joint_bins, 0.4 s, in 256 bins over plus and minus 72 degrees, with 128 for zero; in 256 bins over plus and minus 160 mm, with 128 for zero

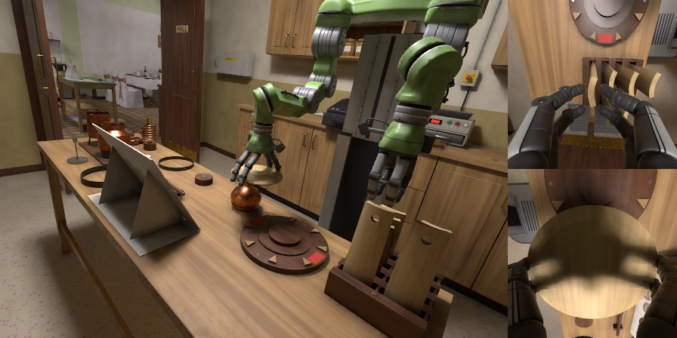R joints -10 -6 63 41 42 -122 52, 525 -120 161, 0 -1 -100, 100 0 0, 126, tips 19 -88 137, 18 90 136, -18 90 136, -18 -89 136. L joints 9 6 90 3 40 -117 30, 579 276 276, 6 0 -100, -100 0 -6, 22, tips 18 19 146, 18 -19 147, -18 -19 146, -18 19 146. Torso joints 786. Base. Camera 1134 391 484, -71 -61 -35, -68 72 11

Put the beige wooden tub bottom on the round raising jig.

107 152 116 110 123 136 144 255 128 128 128 128 128 128 128 128 128 128 128 128 128 128 128 128 128 128 128 43 128 128 128 128 128 128 128 128 128 128 128 128 128 128 128 128
